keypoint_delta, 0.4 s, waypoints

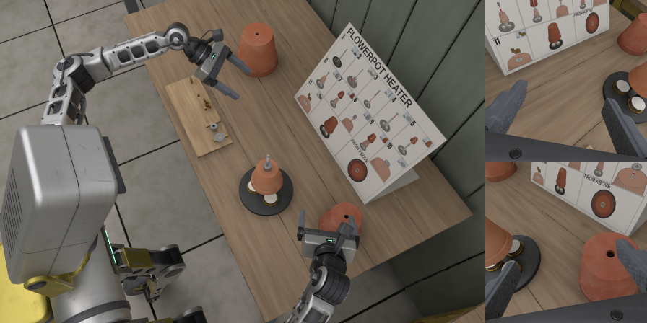R 176 917 296, 13 54 83, 99 0 -16, 106. L -32 880 679, 77 57 -29, -35 0 -94, 83. Base. Camera 1079, -3 90 44, 100 3 0

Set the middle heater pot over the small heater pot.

R540513472517501506513501487 L500500500 B500500500
